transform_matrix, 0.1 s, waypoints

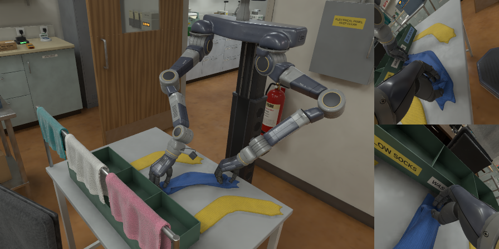R 579 106 22, 0 0 -100, 100 -5 0, 8, tips 16 37 122, 21 59 124, 4 61 125, -13 60 122, -28 62 109. L 330 243 18, 1 0 -100, -51 86 0, 26, tips 15 -27 125, 21 -68 126, 4 -68 125, -12 -65 122, -28 -66 109. Base. Camera 1133 829 794, -61 -65 -46, -74 67 4
right matrix: 0.050 0.999 -0.002 0.579 0.999 -0.050 0.000 0.106 0.000 -0.002 -1.000 0.022; gripper: 0.008; thumb: 0.016 0.037 0.122; index: 0.021 0.059 0.124; middle: 0.004 0.061 0.125; ring: -0.013 0.060 0.122; little: -0.028 0.062 0.109
left matrix: -0.861 -0.508 0.005 0.330 -0.508 0.861 -0.002 0.243 -0.003 -0.004 -1.000 0.018; gripper: 0.026; thumb: 0.015 -0.027 0.125; index: 0.021 -0.068 0.126; middle: 0.004 -0.068 0.125; ring: -0.012 -0.065 0.122; little: -0.028 -0.066 0.109
base: 0.000 0.000 0.000

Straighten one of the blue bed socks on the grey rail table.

right matrix: 0.050 0.999 -0.002 0.583 0.999 -0.050 0.002 0.105 0.001 -0.002 -1.000 0.022; gripper: 0.000; thumb: 0.016 0.048 0.119; index: 0.021 0.055 0.123; middle: 0.004 0.058 0.124; ring: -0.013 0.059 0.122; little: -0.027 0.060 0.109
left matrix: -0.856 -0.517 0.000 0.330 -0.517 0.856 0.005 0.242 -0.002 0.004 -1.000 0.016; gripper: 0.017; thumb: 0.015 -0.032 0.125; index: 0.021 -0.061 0.126; middle: 0.004 -0.063 0.125; ring: -0.012 -0.060 0.122; little: -0.028 -0.060 0.109
base: 0.000 0.001 0.000
